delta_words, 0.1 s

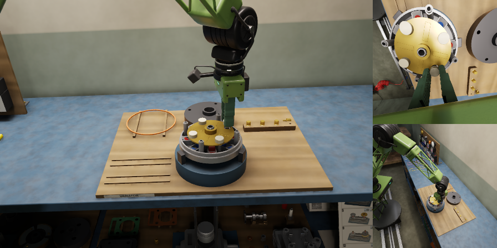R 86 417 693, 0 100 0, -11 0 99, 20. Base. Camera 538, -2 51 86, 100 4 0

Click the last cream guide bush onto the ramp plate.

R down 10 close 20 B500500500
